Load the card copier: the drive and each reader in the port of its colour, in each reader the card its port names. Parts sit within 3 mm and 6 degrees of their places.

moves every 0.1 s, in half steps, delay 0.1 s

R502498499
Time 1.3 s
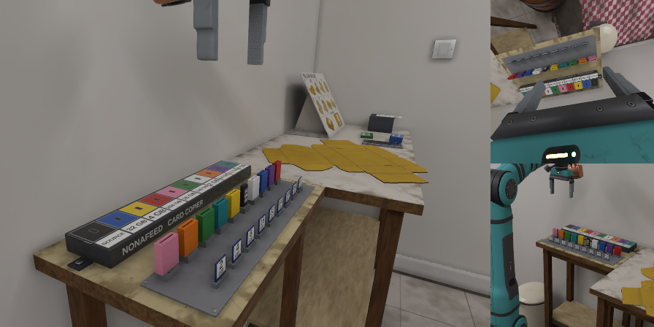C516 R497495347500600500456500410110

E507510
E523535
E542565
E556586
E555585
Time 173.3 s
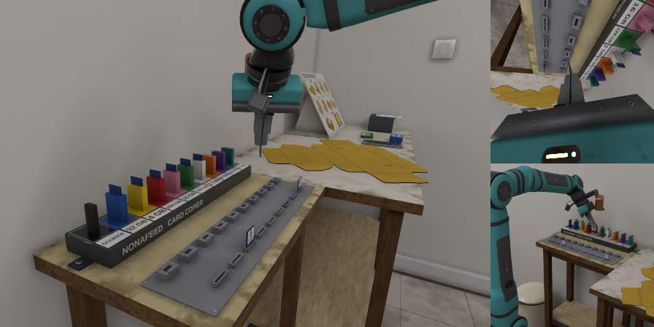C516 R508528393497587549400500493001

R444496553500450502500
R444498554500450502500
R443500552501450502500
R444502554501450503500
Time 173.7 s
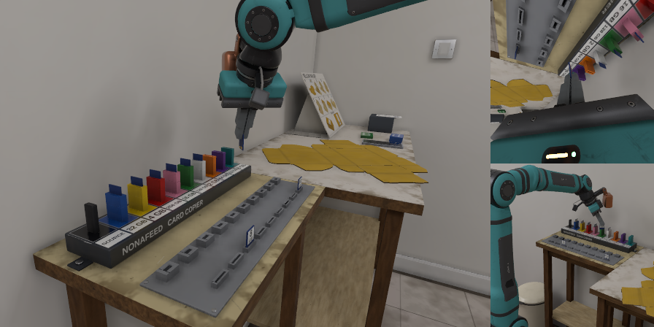C516 R499528402484587546406501465001

R446502552501450503500
R445504552501450503500
R447506549502450501500
R452508544502450501500
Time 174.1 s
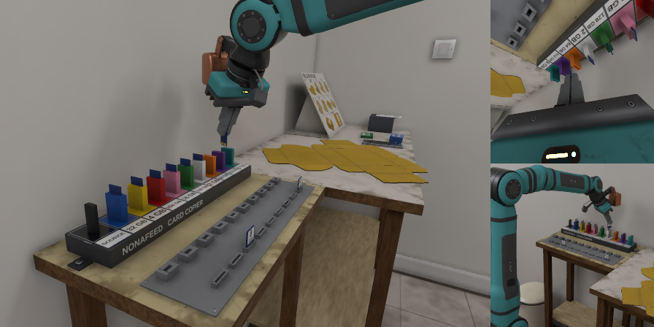C516 R489529411471587540420500440001

R464514535502450501500
R476524524499450501500
R486528515500454503500
R492524506500462503500
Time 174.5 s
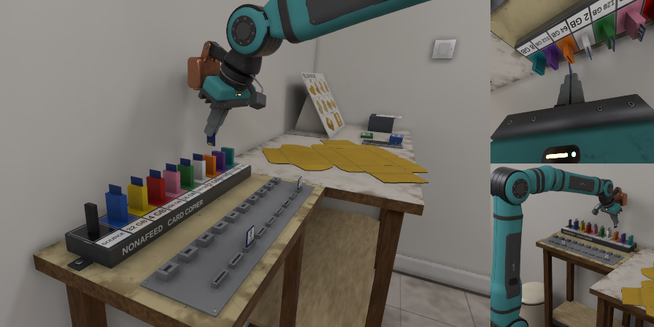C516 R482531417461587530440500420001

R498514501501474502500
R501506497
R502502499500494500500
hold
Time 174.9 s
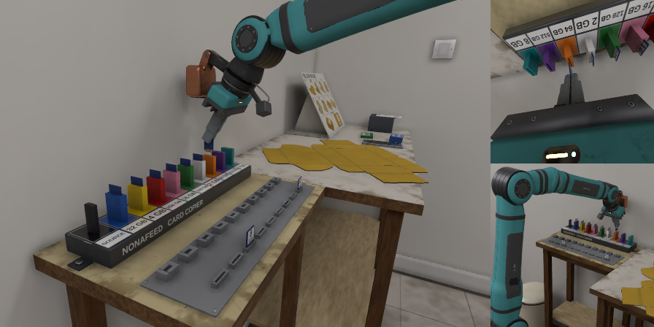C516 R481535418455587522455500410001

hold
hold
R501502497
R503506496
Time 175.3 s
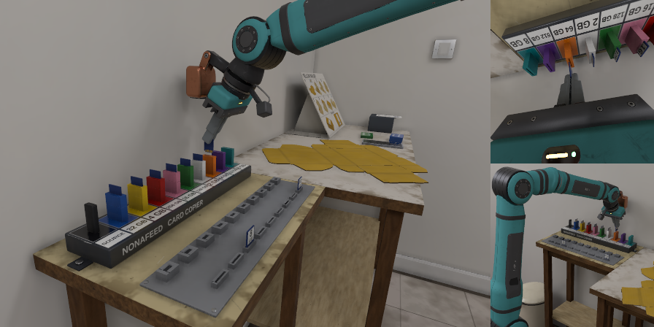C516 R481535418455587522456500410001

R503512496
R501514497
R501516497
R499520498
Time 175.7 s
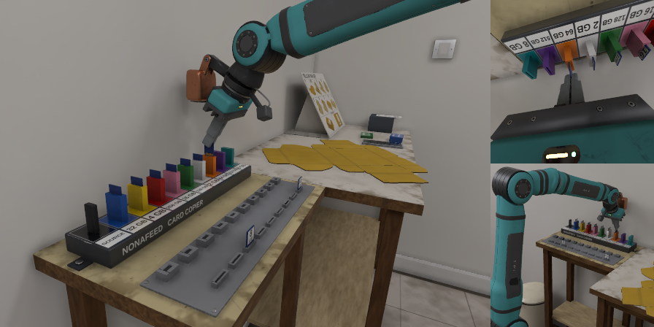C516 R481537418455587522456500410001

R502524499
R502526499
R502524499
hold
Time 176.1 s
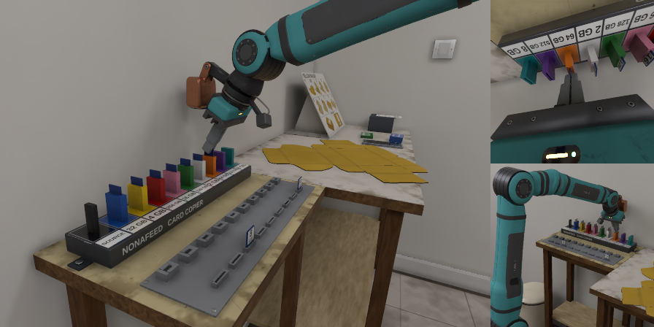C516 R481541418455586522456500410001

R501504497
R501498497
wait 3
R502498499499500498515
hold
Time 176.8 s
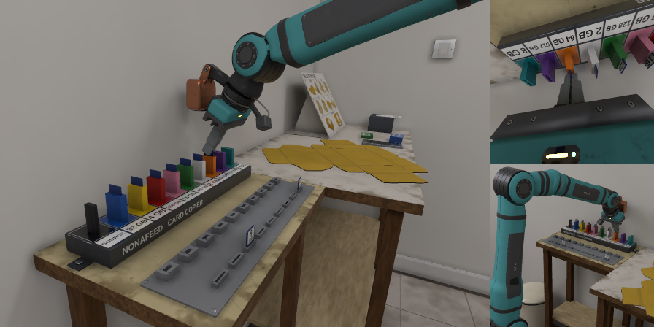C516 R481542418455586522456500410001

hold
hold
R501492497
R501482497
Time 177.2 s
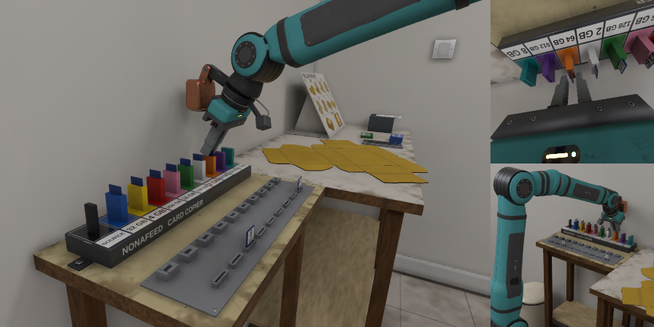C516 R481542418456587522456500410016

R502472499501504502500
R504462498501510502500
R508462498500520500500
R516468496500532500500
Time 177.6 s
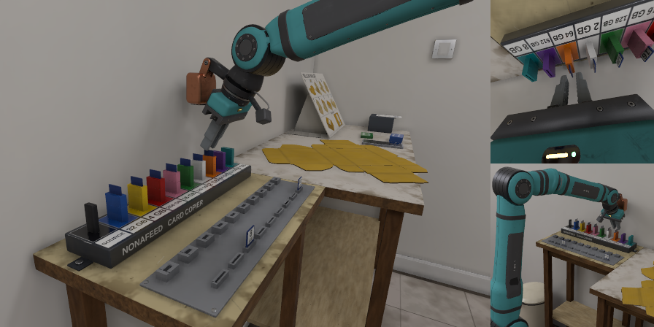C516 R481538418456587523453500411016

R531476494500542500500
R547484492500548500500
R562486491500550500500
R571490492500550500500
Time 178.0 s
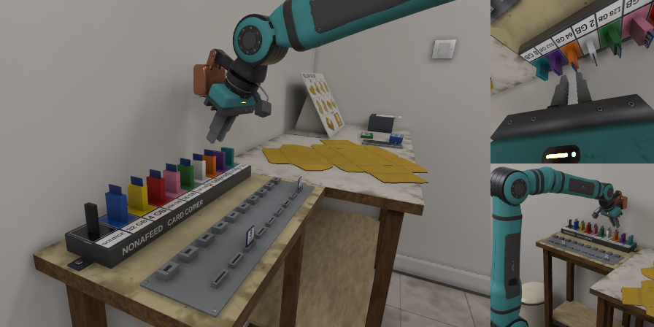C516 R486534417462587532434500425016

R574488491500550500500
R576490491500550500500
R577492490501550498500
R577494490501550498500
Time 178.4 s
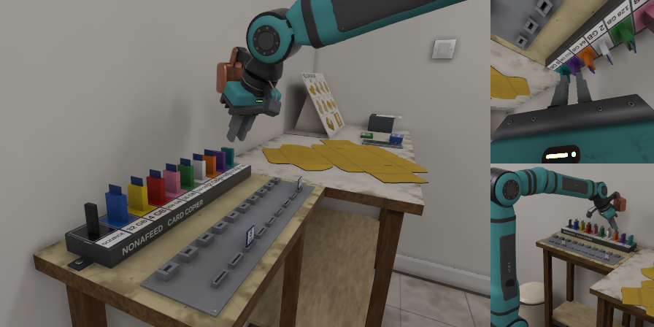C516 R498533416473587542416499446016

R576496489501550498500
R577498489500552500500
R577500490500552500500
R578502492500550500500
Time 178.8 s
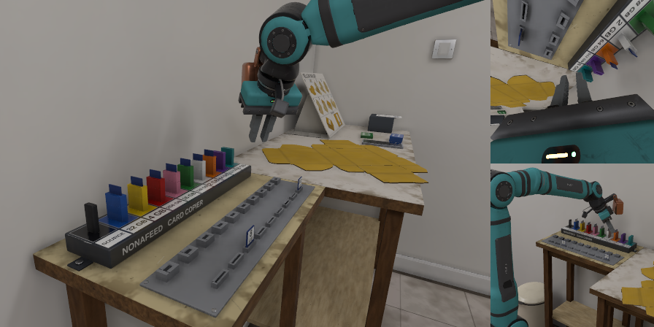C516 R511532415486587548404499473016

R578510490499550498500
R577524490498550498500
R575540491498550498500
R570554492500550498500
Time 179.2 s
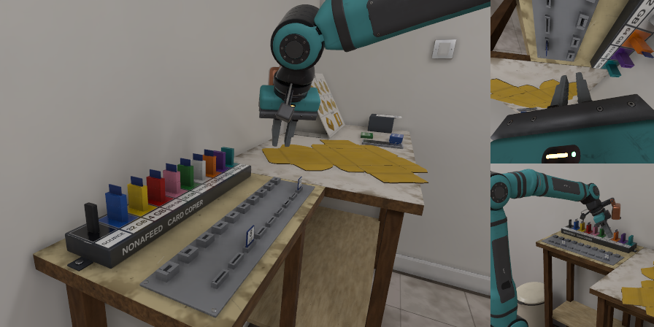C516 R523535413500587550400499501016

R562560493500550498500
R547564492500550498500
R531556494500546500500
R517540495500538500500
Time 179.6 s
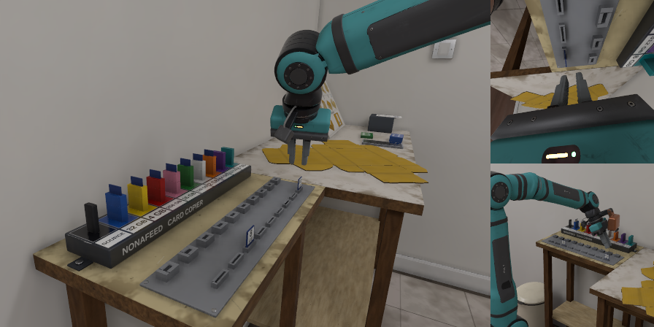C516 R533545412514587547404499530016

R508522497500526500500
R504508498499514498500
hold
hold
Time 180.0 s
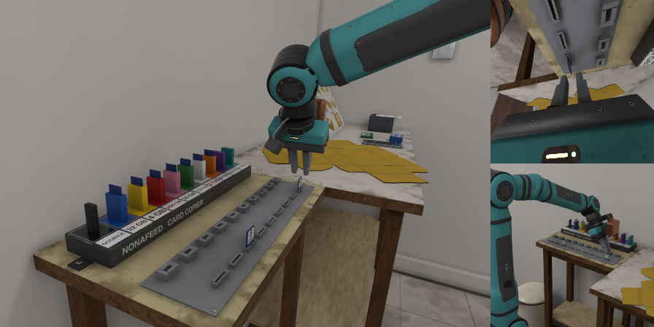C516 R534549412521587545410499543016

hold
R502508499
R501518497
R501526497
R501526497
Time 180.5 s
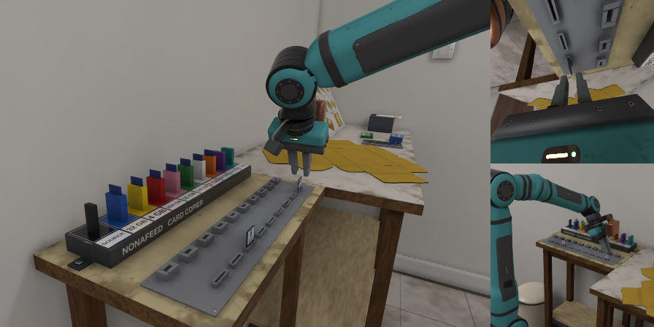C516 R534550412522587545410500543016

R502518499
hold
hold
R502498499
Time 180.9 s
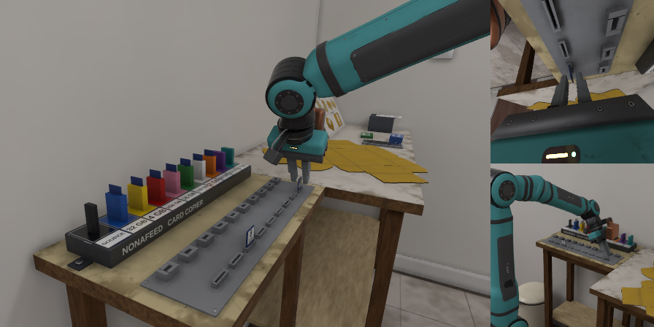C516 R534554412522587545410500543016

hold
hold
R502498499500500500484
hold
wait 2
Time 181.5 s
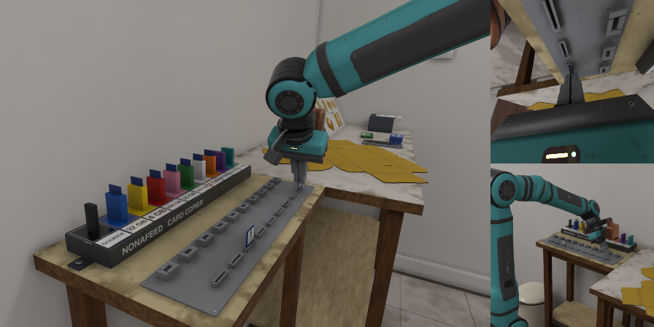C516 R534554412522587545410500543001

R502494499
R502486499
R500468500501498502500
R499444498501492502500
R494422501500480500500
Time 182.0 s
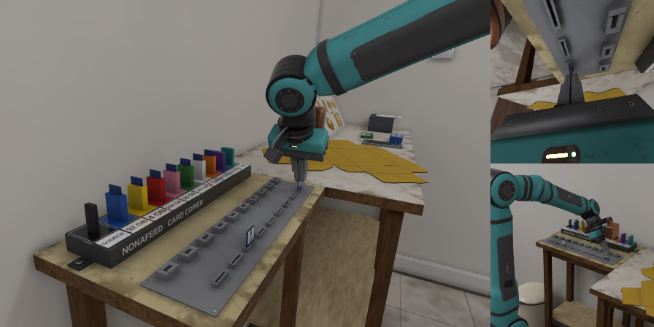C516 R534553412522587545410500543001

R488406503500466500500
R475402509500456500500
R461406515500452500500
R447424518500450500500
